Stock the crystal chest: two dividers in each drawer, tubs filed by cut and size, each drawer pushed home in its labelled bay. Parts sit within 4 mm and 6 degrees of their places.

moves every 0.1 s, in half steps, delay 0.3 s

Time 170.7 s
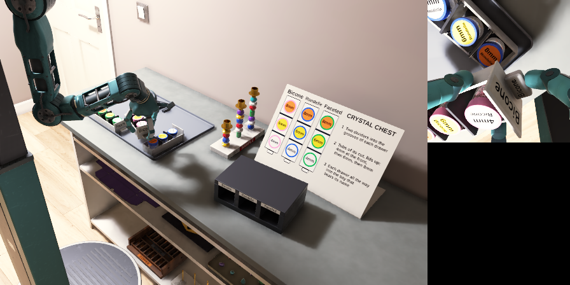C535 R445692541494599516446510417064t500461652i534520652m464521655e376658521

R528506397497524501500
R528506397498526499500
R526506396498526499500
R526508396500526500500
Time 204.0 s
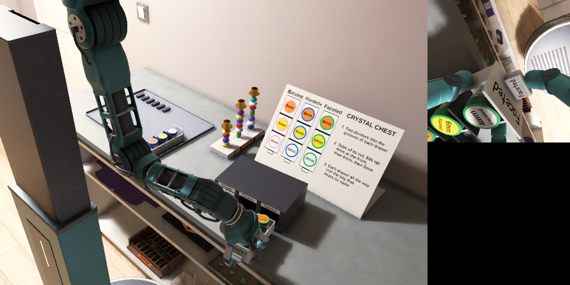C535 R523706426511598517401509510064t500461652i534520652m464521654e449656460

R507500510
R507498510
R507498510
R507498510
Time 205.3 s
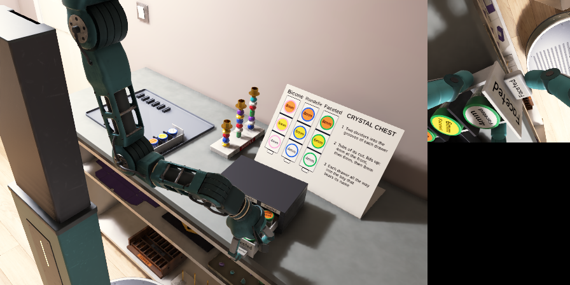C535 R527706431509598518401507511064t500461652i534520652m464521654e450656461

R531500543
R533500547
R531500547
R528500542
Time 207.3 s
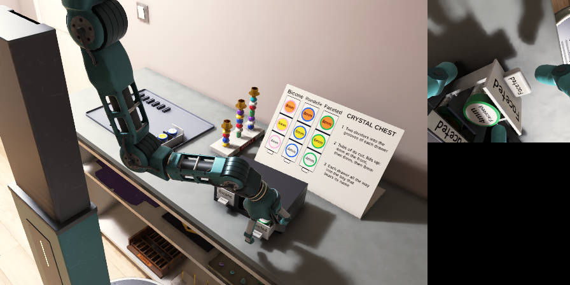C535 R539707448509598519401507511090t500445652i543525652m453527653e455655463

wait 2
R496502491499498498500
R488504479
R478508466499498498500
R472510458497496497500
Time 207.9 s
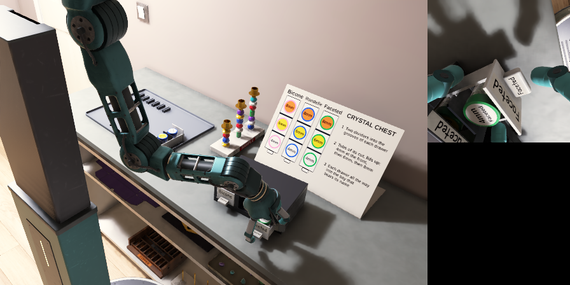C535 R539707447509598519401507510082t500450652i540523652m456525652e455655463

R468510455497494497500
R465510457497492497500
R457508465499486498500
R452506478500480500500
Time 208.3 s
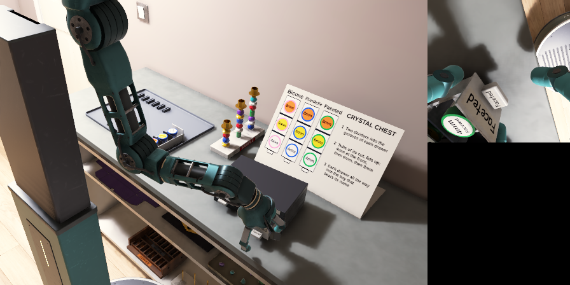C535 R534709440510598517401509508082t500450652i540523652m456525652e453656462

R454502497500480500500
R463502515500482500500
R485500525
R504500531501496502500
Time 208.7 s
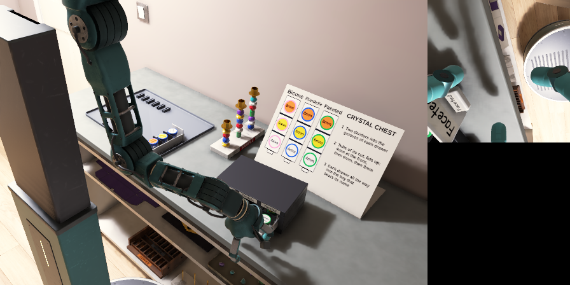C535 R525710434510598518401510497082t500450652i540523652m456525652e449656462

R517500532
R520502528
R521500526500500500500
R519498527
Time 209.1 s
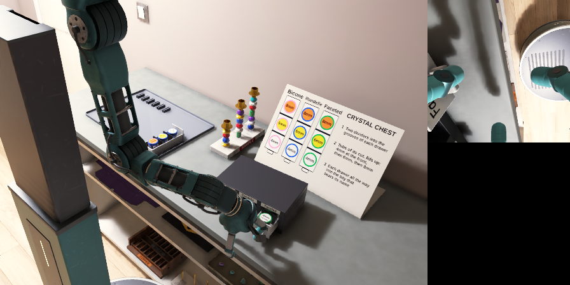C535 R523710440508598518401510490082t500450652i540523652m456525652e446657464

R519500527
R518500525
R513500518
R508500512t500499500
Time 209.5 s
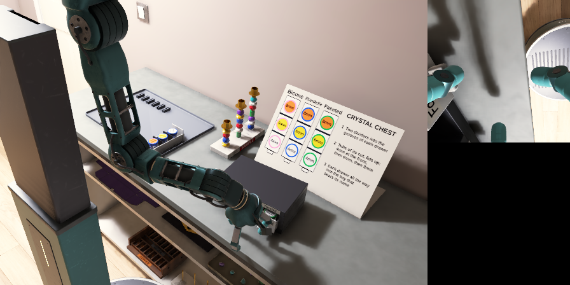C535 R527710445508598518401510490082t500450652i540523652m456525652e447657465

R505500506
hold
R501498502t500499500
hold
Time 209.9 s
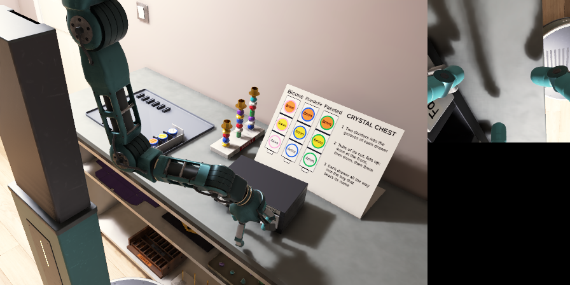C535 R529710449508598518401510490082t500450652i540523652m456525652e448657465

R501500502t500498500
hold
R498500501
R491500491
R486496480t500498501
R484474474t500500501
R485452476t500501500
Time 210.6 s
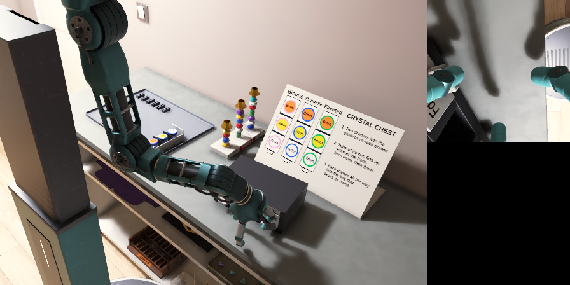C535 R529710449508598519401510490082t500449652i540523652m456525652e448657465

R490452487
R496464495t500501499
R500480500
hold
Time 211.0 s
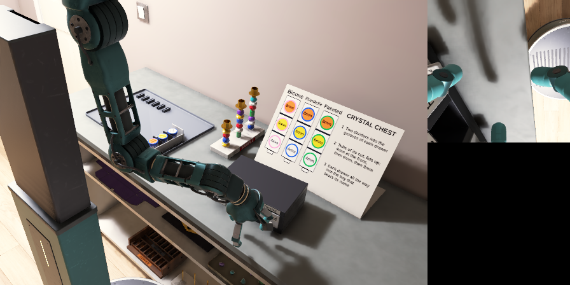C535 R526705444508598518401510490083t500449653i540523652m456525652e447657464

hold
hold
Rt500506500i498499500m505497500
hold
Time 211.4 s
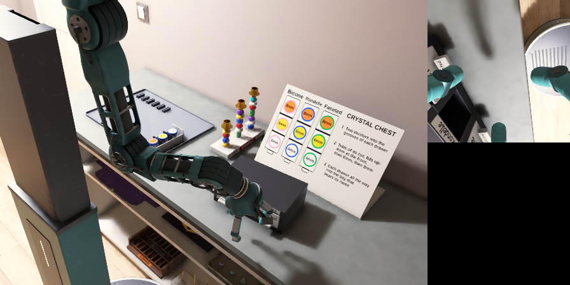C535 R526700444508598518401510490082t500450652i540523652m456525652e447657464

hold
hold
hold
hold
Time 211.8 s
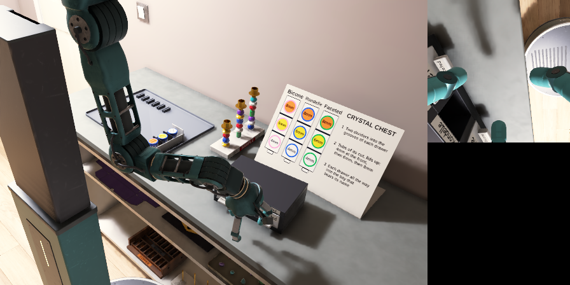C535 R526700444508598518401510490074t500455652i539522652m461523653e448657464

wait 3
R494494507500496500500
R491486518499490498500
R481472535498480496500
R471462551497470497500
R459454574497458497500
R453452590496448495500
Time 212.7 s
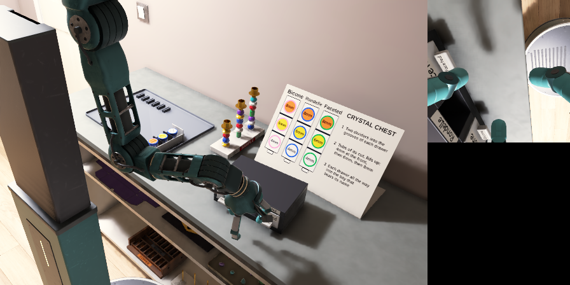C535 R525699445508598518401510487073t500455652i539522652m461522653e447657465

R446456602495442494500
R444464607495438494500
R441474611493436494500
R444484612493436494500
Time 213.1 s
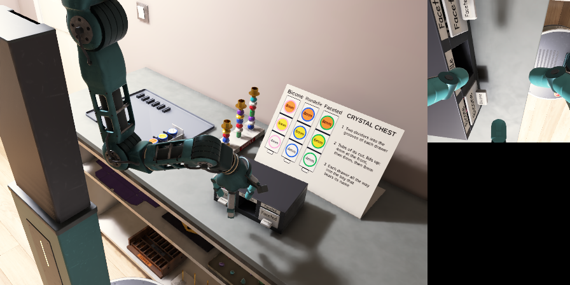C535 R517690459506598517409513460073t500455652i539522652m461522653e441657468

R445494614494436496500
R445500616494436496500
R447508615492438497500
R447514615493438499500
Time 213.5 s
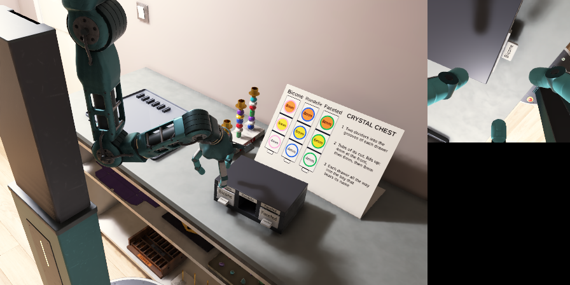C535 R506684482504599513436513424073t500455652i539522652m461522653e433658471

R449518614491438500500
R451522613492436502500
R455524611493436503500
R458524610494438505500
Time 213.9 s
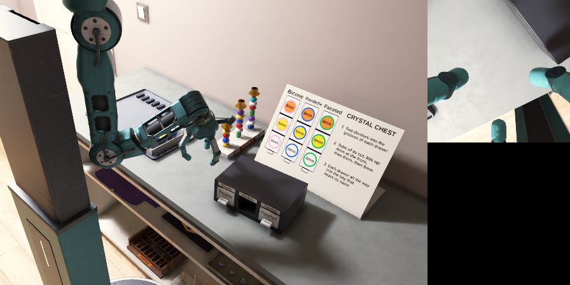C535 R493686508501600507482507402073t500455652i539522652m461522653e433658470

R458524605494438505500
R462522604494436507500
R464518598493438510500
R467516595494438511500
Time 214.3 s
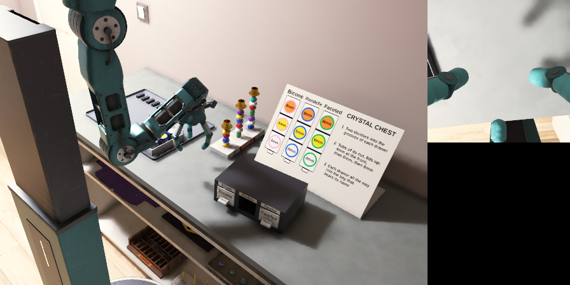C535 R484690528499600500521500402073t500455652i539522652m461522653e440658474

R469514589497438512500
R471510586498438514500
R472504581498438514500
R474502576500440515500
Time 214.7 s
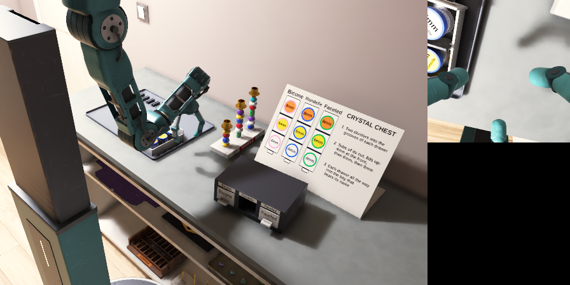C535 R476694550494600492566498425073t500455652i539522652m461522653e453653493

R478506567502446514500
R483514554501454513500
R488520532502472508500
R494522511
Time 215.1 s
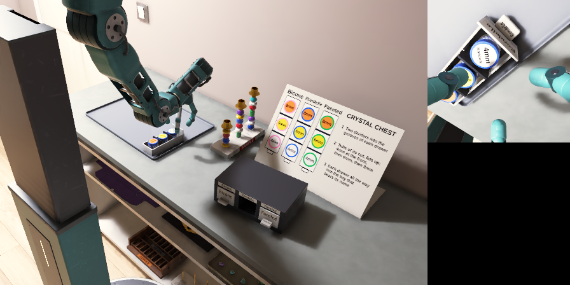C535 R470696565489599487590504456073t500455652i539522652m461522653e458646508

R499516498500498500500
R501506497
hold
hold
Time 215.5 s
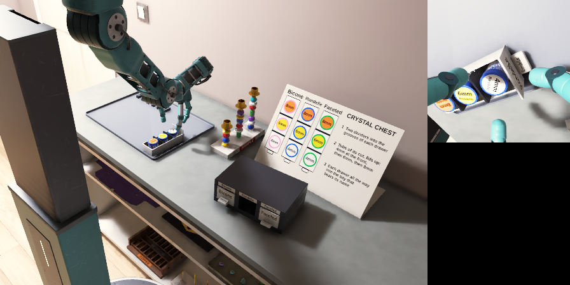C535 R468699572486598485597510477073t500455652i539522652m461522653e462638519

R501514502500502500500
R503528503500504500500
R503542501
R500548500
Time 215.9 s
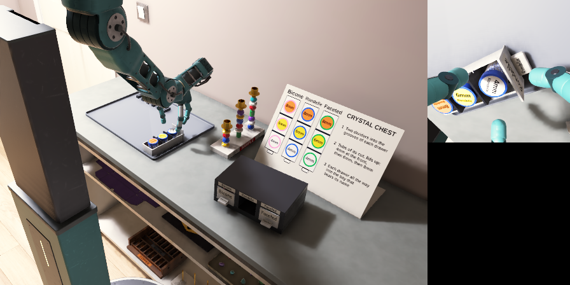C535 R468700572487598485597510477073t500455652i539522652m461522653e462638519

R500542500
R500528500502500499500
R500514500
R499506498
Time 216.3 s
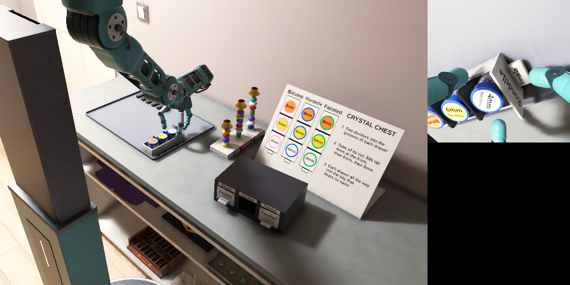C535 R468708572486598485596510476073t500455652i539522652m461522653e463637520

hold
hold
Rt500506500i495497500m509495500
hold
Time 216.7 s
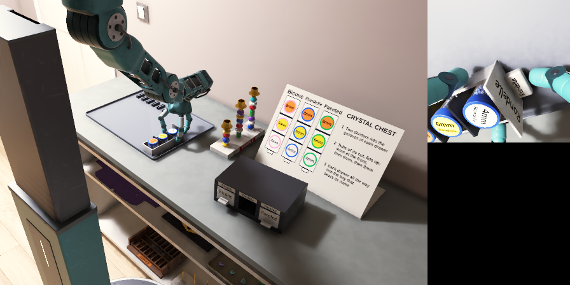C535 R468712572486598486596510476073t500455652i539522652m461522653e463636521

Rm507496500
Rt500505500i496497500m509495499
Rt500508500i493496500m514492498
Rt500511499i491495499m516491496
Rt500513498i489494499m518490495
Rt500514497i488493498m519489494
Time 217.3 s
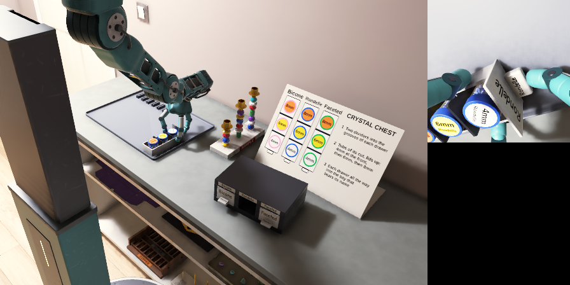C535 R468712572487598486596510476065t500459653i536521653m466520654e463636521

Rt500516496i487492497
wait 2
R500496500
R500484500e501480502
R500468500e502462504
R501458502e502454504
R499466498e501466502
hold
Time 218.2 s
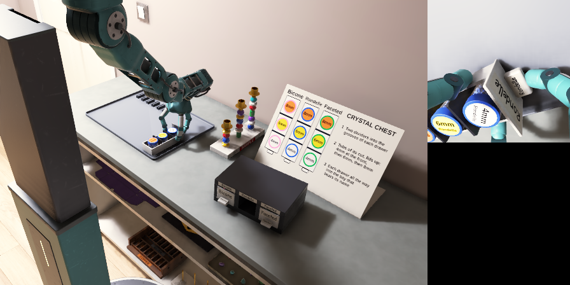C535 R468710572487598486597510476064t500460653i535520653m466520654e463635521

R500496500
hold
hold
hold
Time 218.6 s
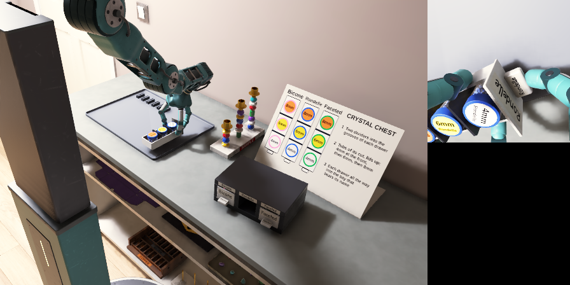C535 R468704572487598486597510476064t500460653i535520653m466520654e463628521

R499490498
R500480496
R503470488500504500500
R506464475499512498500
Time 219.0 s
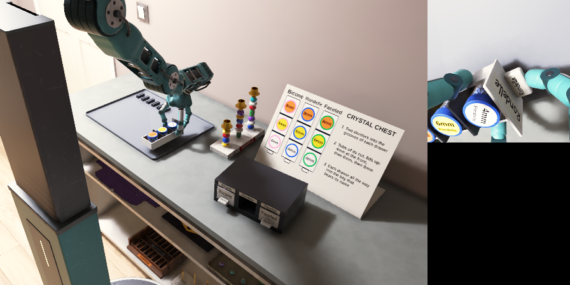C535 R468704572487598486597510476064t500460653i535520653m466520654e463628521

R508466450498524496500
R513472428499534494500
R517476413498544492500
R518476410498548490500
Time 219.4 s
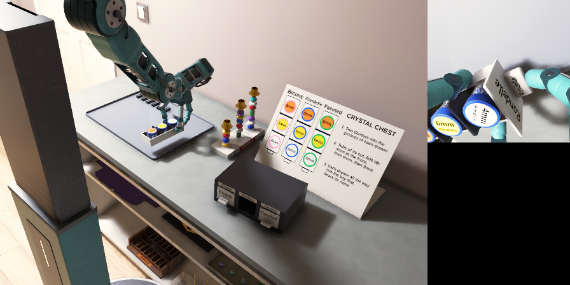C535 R469698569487598487595508470064t500460653i535520653m466520654e461633516

R519480412498550490500
R521484413498550492500
R520486416498550492500
R518488415498550492500
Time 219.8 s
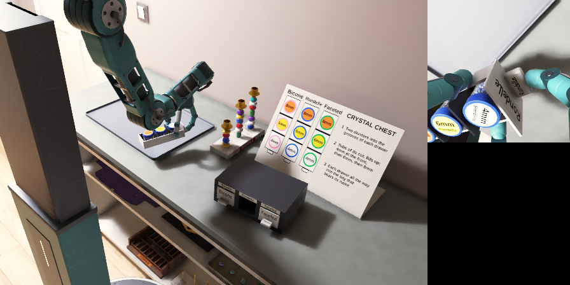C535 R473693549490599491578502438064t500460653i535520653m466520654e452646492

R517490413500550491500
R519492412501548493500
R519492412501548493500
R516494411499550494500
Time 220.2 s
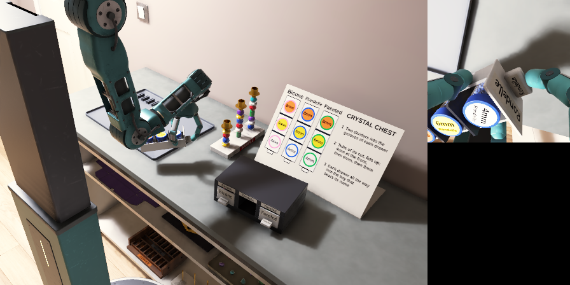C535 R477690533492600494555499416064t500460653i535520653m466520654e445649480

R515494409500550496500
R515494409502550495500
R514494407502550495500
R513494404502550495500
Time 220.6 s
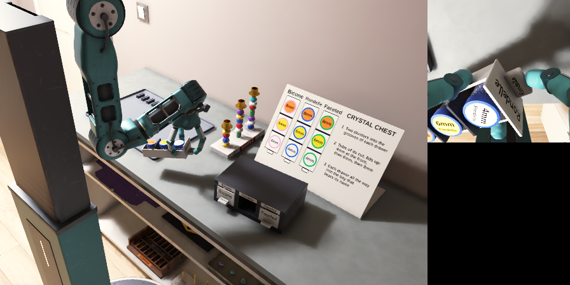C535 R480689515495600497522498402064t500460653i535520653m466520654e433650469

R515494403503550497500
R515496403503550497500
R514496401503550497500
R514496401503550497500
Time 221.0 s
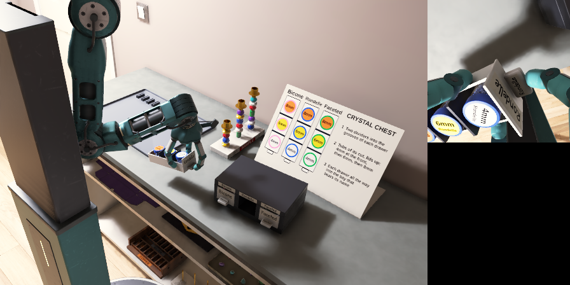C535 R483688495498600502485501401064t500460653i535520653m466520654e420649468

R516498400504550498500
R516500402504548500500
R517502404504548500500
R519504408504550500500
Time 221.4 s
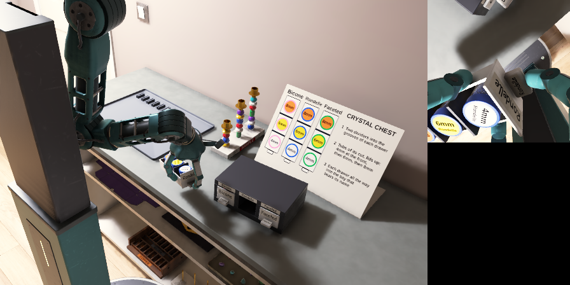C535 R486687475502600506450506413064t500460653i535520653m466520654e416647477

R522508415504550500500
R527510419506550499500
R529514429507548501500
R532520437507550501500
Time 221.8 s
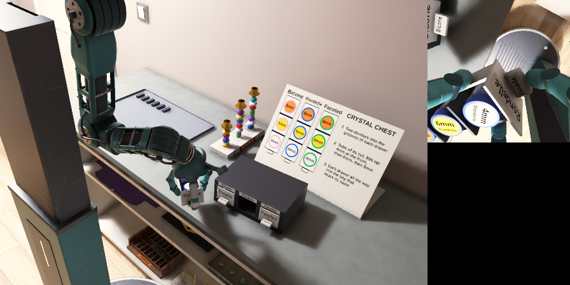C535 R489687456505599509423509437064t500460653i535520653m466520654e423649481

R538526449508550503500
R542530458508550503500
R546534470508548503500
R546538481507546501500
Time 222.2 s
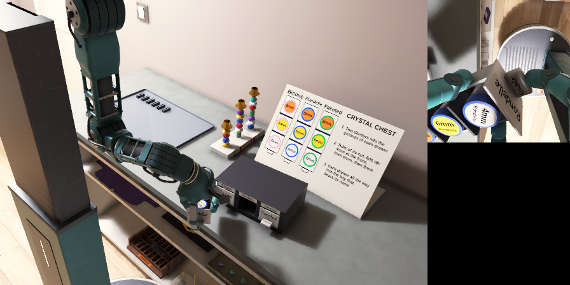C535 R496691441508599513406511469064t500460653i535520653m466520654e430650477

R539542489505536502500
R527542496503522501500
R513534500502510499500
R503522501
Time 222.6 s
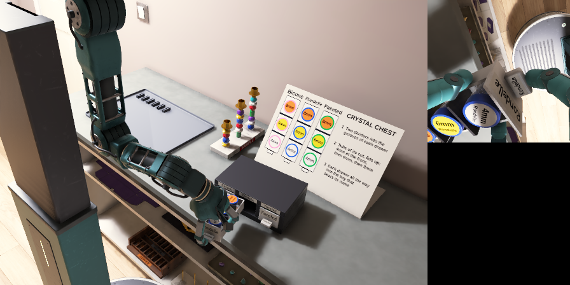C535 R505699436510598516401510503064t500460653i535520653m466520654e434650473

R500510500
hold
hold
hold
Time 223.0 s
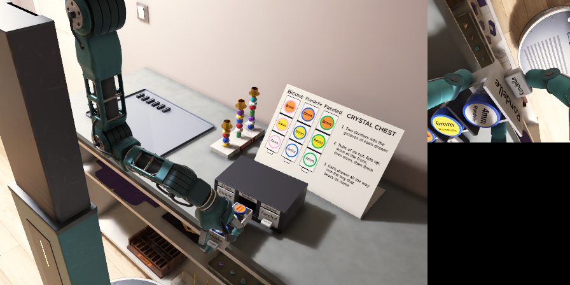C535 R507705435511598516401509511064t500460653i535520653m466520654e434650472

R502500504
R503500507
R504502509501502497500
R505502511
R505502511
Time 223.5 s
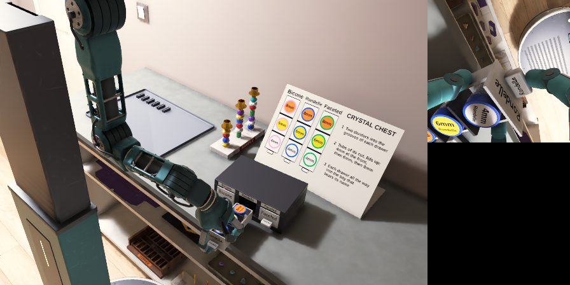C535 R508705436511598516401509510064t500460653i535520653m466520654e434650472

R507500510
R507500510
R507500510
R506500508
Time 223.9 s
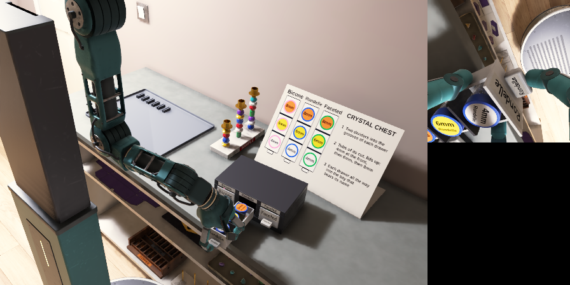C535 R509706438512598516401510511064t500460653i535520653m466520654e434650473

R506498508
R507498510
R507498510
R505500506
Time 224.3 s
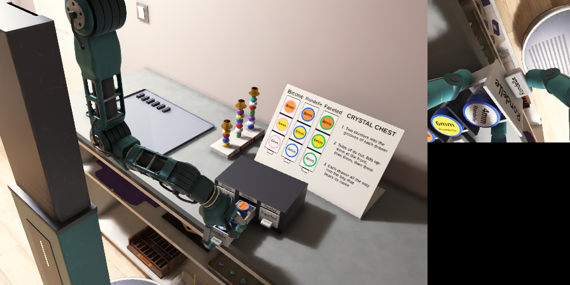C535 R510706440512598516401510511064t500460653i535520653m466520654e433650473

hold
hold
hold
R503498507
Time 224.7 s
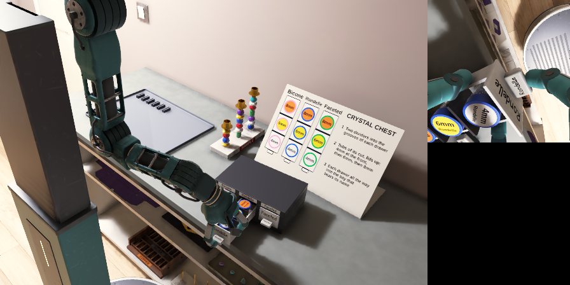C535 R512706442512598516401510511064t500460653i535520653m466520654e433650473

R509498515
R519500527
R526502537
R531500543
R532500545
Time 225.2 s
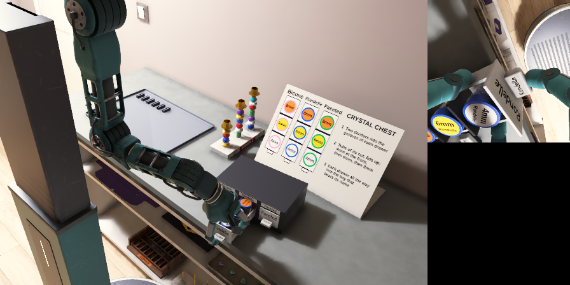C535 R513706444512598516401510511064t500460653i535520653m466520654e433650473

R532500545
R530500541
R523500531499500498500
R515500522
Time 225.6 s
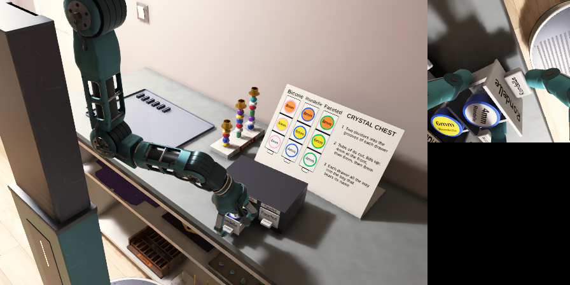C535 R520707454512598516401510511064t500460653i535520653m466520654e435650471

hold
hold
hold
hold
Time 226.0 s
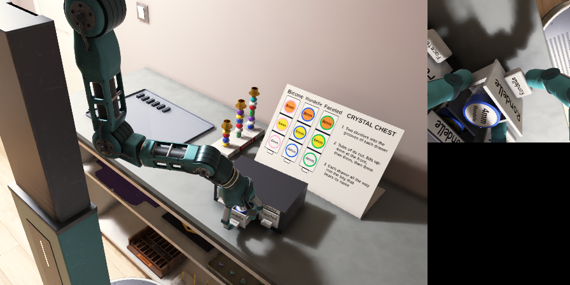C535 R523707459512598515401511511064t500460653i535520653m466520654e436650471

Rt500488500i506504500m491505500
Rt500477498i511506499m484509499
Rt500475498i515508499m484510500
R500500500t500487498i507504499m489507499
Rt500505500i499499500m500500499
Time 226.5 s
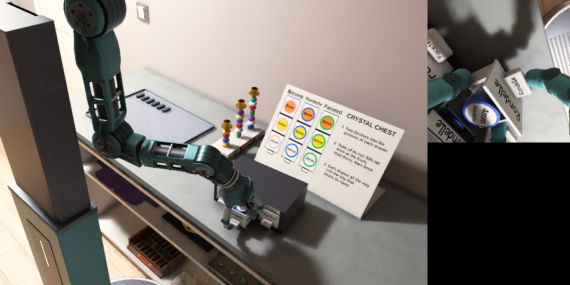C535 R523707458512598515401511511069t500456653i536521653m464521654e436650471

Rt500512501i494497500m505497499
Rt500511501
Ri497498500m504498500
Ri498499500
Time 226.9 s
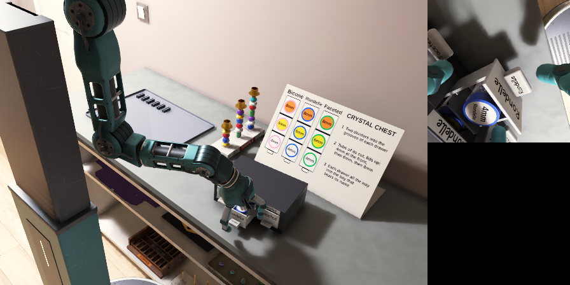C535 R523707458512598516401511511095t500441652i545526653m452528653e436650471

Rt500501500
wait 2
R494502492
R486506480501498502500
R479508468501496502500
R474510457501494502500
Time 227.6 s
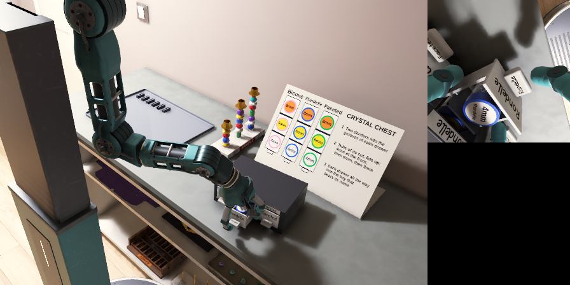C535 R523707458512598516401511511082t500449653i540523653m456525653e436650471

R468510455500494500500
R465510459500492500500
R456508467501484502500
R452506478501478502500
